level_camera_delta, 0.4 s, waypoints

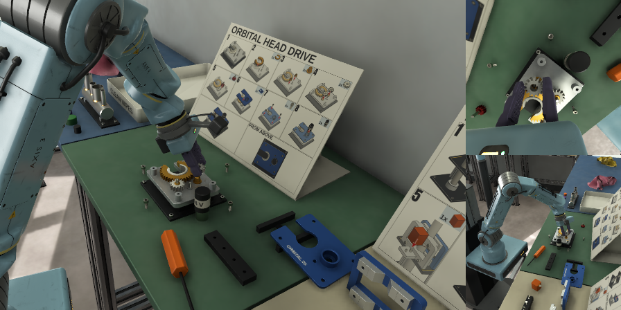R -47 465 705, 43 90 -6, -14 0 -99, 30. Base. Camera 542, 3 52 85, 100 -5 0

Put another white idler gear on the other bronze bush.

R500509501500500500470 B500500500
